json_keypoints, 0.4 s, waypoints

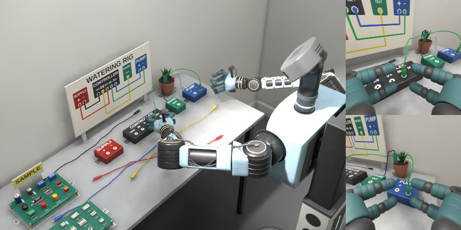R 658 -275 111, 92 37 -14, 37 -93 0, 21, tips 19 -18 109, 19 19 109, -19 19 109, -19 -19 109. L 668 79 106, 86 -48 -19, -49 -87 -1, 21, tips 19 19 109, 19 -19 109, -19 -18 109, -19 18 109. Base. Camera -410 1107 1340, 53 -56 -64, -73 -68 -2
{"right": {"points": [548.2, -318.9, 128.6, 650.7, -255.6, 111.1, 666.0, -293.8, 111.3], "thumb": [18.6, -18.5, 109.1], "index": [18.6, 18.8, 109.1], "middle": [-18.6, 18.9, 109.0], "ring": [-18.6, -18.8, 109.0]}, "left": {"points": [565.5, 136.0, 128.4, 658.3, 60.6, 105.4, 678.4, 96.6, 105.9], "thumb": [18.6, 18.6, 109.2], "index": [18.6, -18.8, 109.2], "middle": [-18.6, -18.2, 108.9], "ring": [-18.6, 18.3, 109.2]}, "base": [0.0, 0.0, 0.000]}

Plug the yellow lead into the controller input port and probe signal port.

{"right": {"points": [546.9, -308.8, 175.5, 615.7, -231.6, 111.3, 640.6, -264.7, 111.5], "thumb": [18.6, -19.0, 109.0], "index": [18.6, 18.9, 109.0], "middle": [-18.6, 19.0, 108.9], "ring": [-18.6, -18.9, 108.9]}, "left": {"points": [564.8, 208.4, 173.1, 623.9, 121.3, 112.1, 652.9, 150.3, 112.4], "thumb": [18.6, 18.7, 109.2], "index": [18.6, -18.9, 109.1], "middle": [-18.6, -18.2, 108.8], "ring": [-18.6, 18.3, 109.1]}}
